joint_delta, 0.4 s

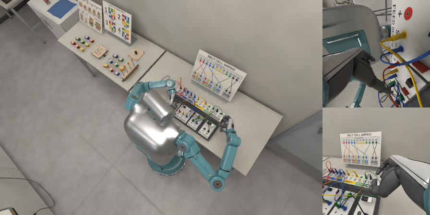R joints -30 61 53 131 98 -60 38, 376 -323 1061, 6 71 -70, 100 -9 0, 9, tips 17 30 106, 18 64 108, 7 44 75. L joints 47 34 -54 108 114 -83 -141, 314 17 934, 0 -85 -53, 100 0 0, 66, tips 17 8 124, 15 -103 125, 6 -44 75. Torso joints 298. Base. Camera -136 -397 2387, 23 34 -91, 62 -77 -13

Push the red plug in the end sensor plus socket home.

R500500500500500500500499t500500500m500500500 L502512508509510494502493t497493500i500507501m500500500
